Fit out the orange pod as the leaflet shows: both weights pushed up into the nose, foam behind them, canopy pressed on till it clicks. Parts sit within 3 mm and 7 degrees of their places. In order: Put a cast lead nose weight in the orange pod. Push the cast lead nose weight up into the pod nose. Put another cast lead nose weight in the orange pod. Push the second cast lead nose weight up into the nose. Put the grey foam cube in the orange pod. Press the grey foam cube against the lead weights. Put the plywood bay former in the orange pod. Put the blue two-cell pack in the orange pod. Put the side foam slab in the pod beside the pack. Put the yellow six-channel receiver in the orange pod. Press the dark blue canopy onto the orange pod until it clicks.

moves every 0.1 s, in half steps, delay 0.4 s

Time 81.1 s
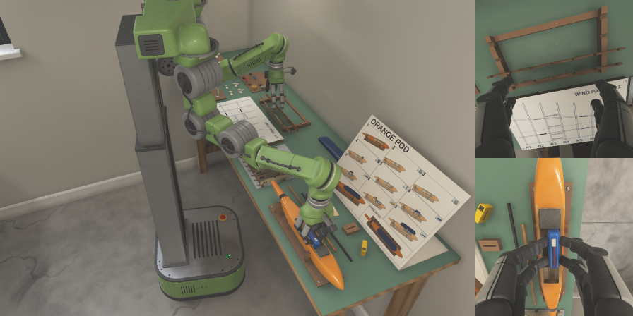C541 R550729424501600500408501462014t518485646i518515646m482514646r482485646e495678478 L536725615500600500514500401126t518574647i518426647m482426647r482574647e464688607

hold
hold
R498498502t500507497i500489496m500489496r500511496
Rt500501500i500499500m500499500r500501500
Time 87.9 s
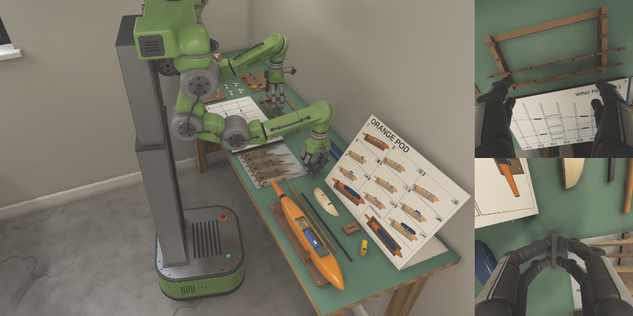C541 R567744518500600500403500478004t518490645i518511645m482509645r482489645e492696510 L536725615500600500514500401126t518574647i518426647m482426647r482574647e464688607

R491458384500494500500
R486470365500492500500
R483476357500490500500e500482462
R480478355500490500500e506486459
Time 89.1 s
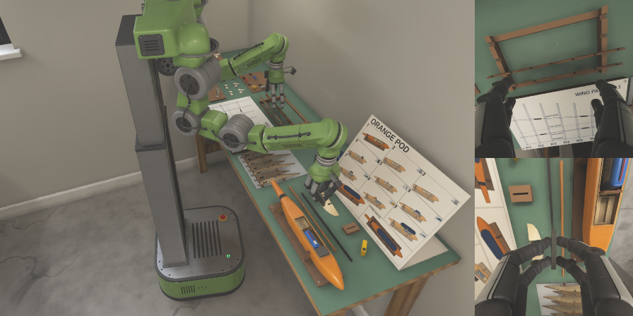C541 R561724459501600501406501465004t518490645i518511645m482509645r482489645e494683492 L536725615500600500514500401126t518574647i518426647m482426647r482574647e464688607

R489508441
R496504472498500498500
hold
hold
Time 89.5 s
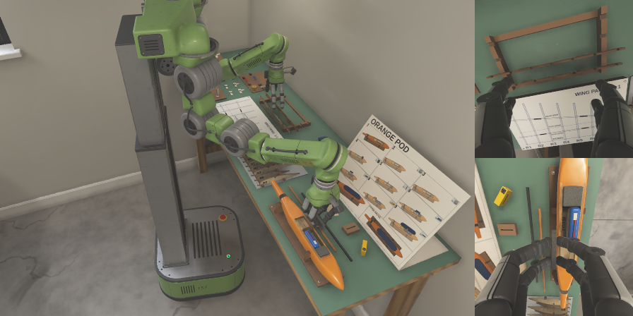C541 R555722434501600502408502461004t518490645i518511645m482509645r482489645e497678481 L536725615500600500514500401126t518574647i518426647m482426647r482574647e464688607

R497498505
R496502503
R498506500
R498508500
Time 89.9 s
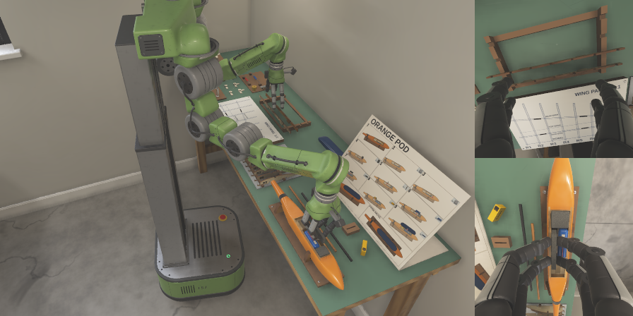C541 R554724425501600501408501460004t518490645i518511645m482509645r482489645e498678476 L536725615500600500514500401126t518574647i518426647m482426647r482574647e464688607

R498510500
R496510503
R496508503
R498508502
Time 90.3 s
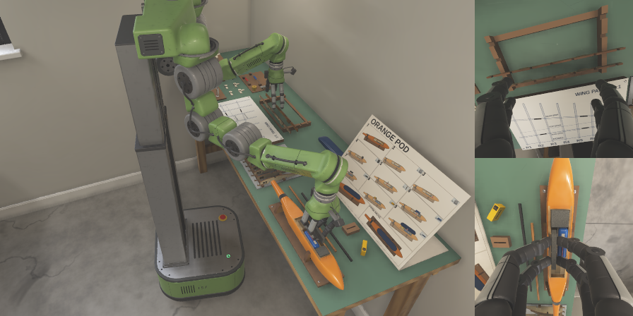C541 R554724425501600501408501460004t518490645i518511645m482509645r482489645e498679477 L536725615500600500514500401126t518574647i518426647m482426647r482574647e464688607

R498510502
R498508502
Rt500507497m500491496r500509496
hold
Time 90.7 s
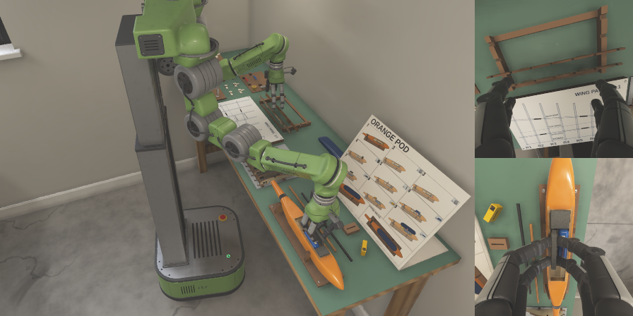C541 R554727425501600501408501460004t518490645i518511645m482509645r482489645e498680477 L536725615500600500514500401126t518574647i518426647m482426647r482574647e464688607

hold
hold
hold
R496498503
hold
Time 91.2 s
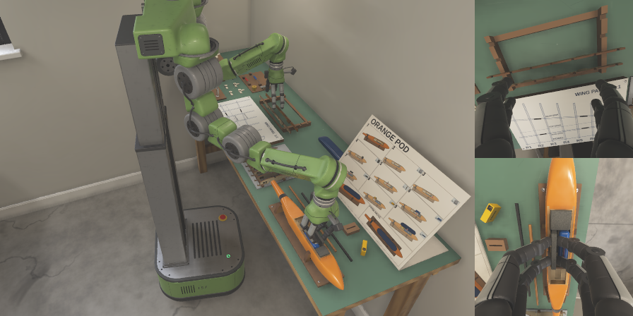C541 R554728426501600501408501460004t518491645i518511645m482509645r482489645e498681477 L536725615500600500514500401126t518574647i518426647m482426647r482574647e464688607

hold
Rt500506497i500493497m500492497r500508497
Rt500502499i500497499m500497499r500503499
Rt500499500i500501500m500501500r500499500
Rt500499500i500501500m500501500r500499500
Rt500499500i500502500m500502500r500499500
Rt500498500i500502500m500502500r500499500
Rt500497500i500504500m500504500r500498500
Rr500498499
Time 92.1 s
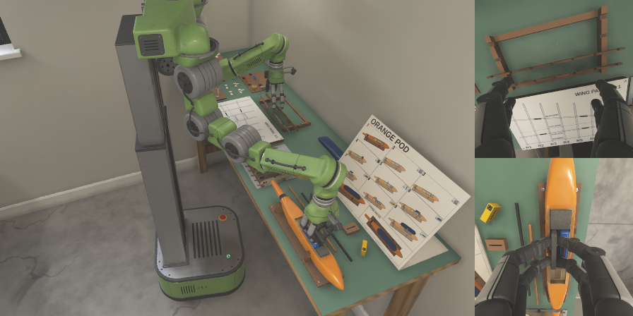C541 R553728426501600501408501460006t518489646i518511645m482510646r482488646e497681477 L536725615500600500514500401126t518574647i518426647m482426647r482574647e464688607

Ri500504500m500504500
Rr500500499
Rr500501500
Ri500500501m500500501
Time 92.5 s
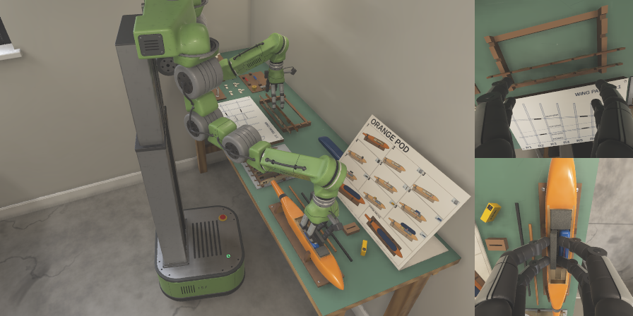C541 R554728426501600501408501460010t518486646i518513645m482511645r482486646e498681477 L536725615500600500514500401126t518574647i518426647m482426647r482574647e464688607

hold
hold
Rm500499500
R500498502500502500500t500499500i500501500m500501500r500498500
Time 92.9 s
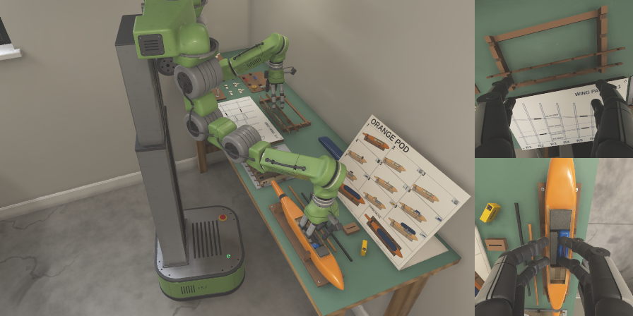C541 R553728426501600501408501460015t518485646i518516645m482515645r482485645e497681477 L536725615500600500514500401126t518574647i518426647m482426647r482574647e464688607

R514486502500510500500t500496501i500505501m500506501r500495501
R539472502500522500500t500495501i500506501r500495501
R577480503498542500500i500504501r500496501
R612504504500562502500i500501500
R632520505500572500500e599476469
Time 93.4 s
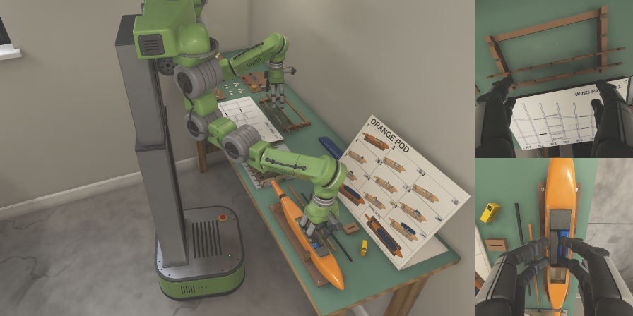C541 R554728426501600501408501461015t518485646i518516646m482515646r482485645e498681477 L536725615500600500514500401126t518574647i518426647m482426647r482574647e464688607

R634524502498574500500
R606534504498560498500
R569542504497542496500
R531534505497522496500
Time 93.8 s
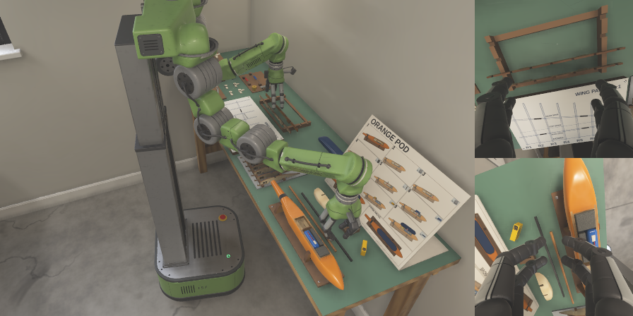C541 R572727426499600501400500494024t518480647i518521647m482520647r482480646e509678473 L536725615500600500514500401126t518574647i518426647m482426647r482574647e464688607

R509512503
hold
hold
R498500500
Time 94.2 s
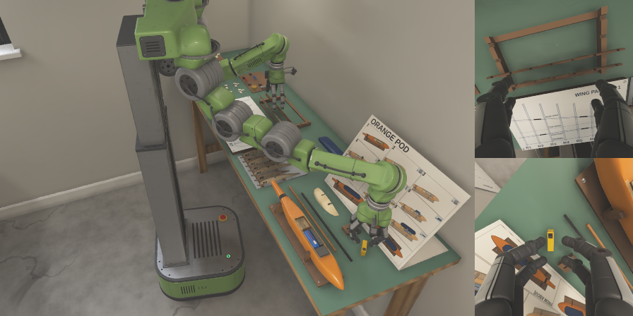C541 R592735426499600501405498532024t518480647i518520646m482520647r482480646e526672468 L536725615500600500514500401126t518574647i518426647m482426647r482574647e463688607

hold
R498506500
R496524501
R496538501
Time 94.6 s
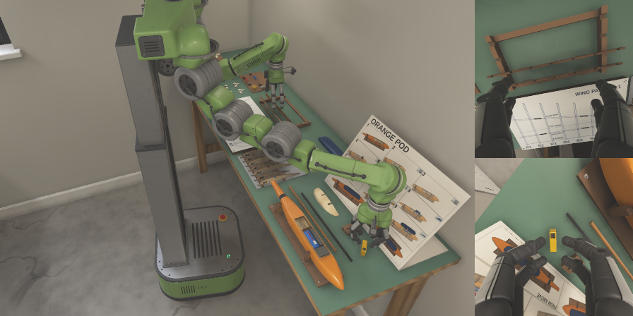C541 R592736427500600500406500533024t518480647i518520646m482520647r482480646e527673468 L536725615500600500514500401126t518574647i518426647m482426647r482574647e463688607

R498536500
R498526500
hold
R496502503
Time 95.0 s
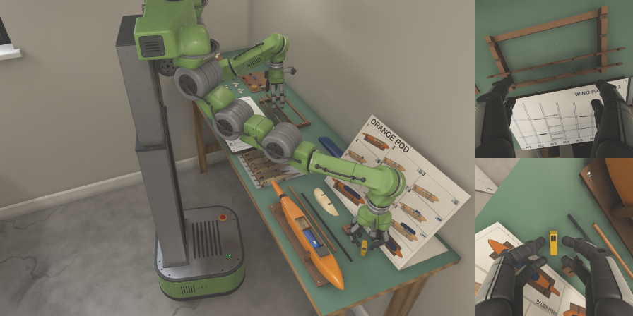C541 R592739426500600500406500533024t518480647i518520646m482520647r482480646e527673468 L536725615500600500514500401126t518574647i518426647m482426647r482574647e463688607

hold
hold
Rt500505500i500496500m500495500r500504500
hold
